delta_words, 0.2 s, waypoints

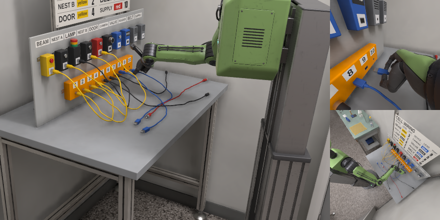R -104 603 1809, -49 83 25, 36 -6 93, 4, tips 19 34 106, 20 60 108, 7 45 62, -10 43 55. Base. Camera 676, 2 40 92, 100 -6 0

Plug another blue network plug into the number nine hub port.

R left 17 down 1 away 3 tipnear 1 ccw 1 tipleft 1 close 4t502518489i502482488m500500501r500499501 B500500500
